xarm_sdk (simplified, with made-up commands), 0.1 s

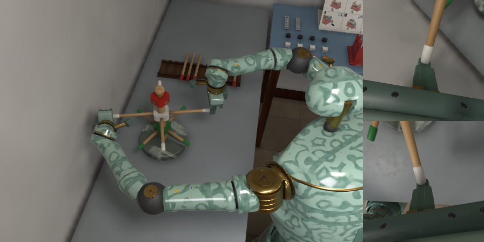R 535 104 180, 1 3 -100, 88 -48 0, 0. L 728 454 182, 78 -38 -50, -43 24 -87, 0. Base. Camera -174 692 1232, 54 -34 -77, -54 -84 -1
right.set_servo_cartesian([534.5, 103.7, 180.3, -179.8, -1.7, 61.2])
right.set_gripper_position(0)
left.set_servo_cartesian([727.7, 454.4, 182.4, -119.7, 1.2, -116.7])
left.set_gripper_position(0)
base.move(0.0, 0.0, 0.0)

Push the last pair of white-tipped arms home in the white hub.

right.set_servo_cartesian([538.6, 111.2, 181.6, -179.9, -2.1, 61.3])
right.set_gripper_position(3)
left.set_servo_cartesian([724.2, 440.9, 182.5, -119.7, 1.0, -117.1])
left.set_gripper_position(3)
base.move(-0.1, 0.0, 0.0)
